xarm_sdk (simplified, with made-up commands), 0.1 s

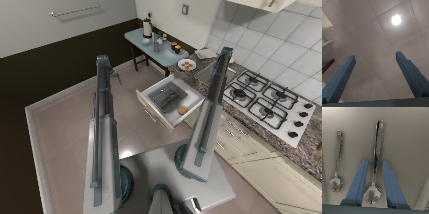R 640 -712 161, 0 0 -100, 90 43 0, 27. L 794 169 161, 0 0 -100, 0 100 0, 80. Camera 30 -21 848, 52 -15 -84, -28 -96 0
right.set_servo_cartesian([640.0, -712.0, 160.7, -179.8, 0.0, 115.4])
right.set_gripper_position(289)
left.set_servo_cartesian([793.6, 168.9, 161.2, 179.9, -0.1, -180.0])
left.set_gripper_position(850)

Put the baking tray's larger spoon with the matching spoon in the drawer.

right.set_servo_cartesian([639.8, -712.1, 160.6, -179.8, 0.1, 115.4])
right.set_gripper_position(3)
left.set_servo_cartesian([793.7, 168.9, 160.9, 179.9, -0.1, -180.0])
